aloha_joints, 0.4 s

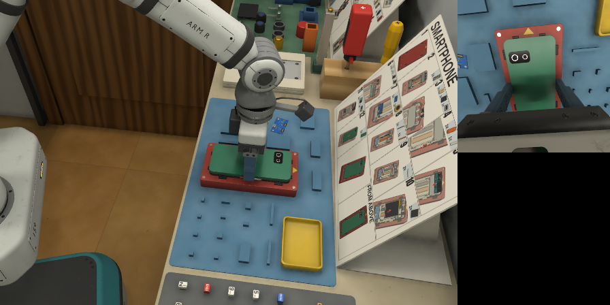R joints 1 32 100 0 48 18, 603 -12 41, 0 0 -100, -33 -94 0, 76. Torso joints 355. Base. Camera 428 -581 681, 15 67 -72, 98 -20 2
[0.022, 0.555, 1.746, -0.002, 0.843, 0.315, 0.69, 0.355, 0.000, 0.000, 0.000]

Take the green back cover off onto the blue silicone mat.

[0.022, 0.543, 1.739, -0.002, 0.862, 0.315, 0.64, 0.355, 0.000, 0.000, 0.000]
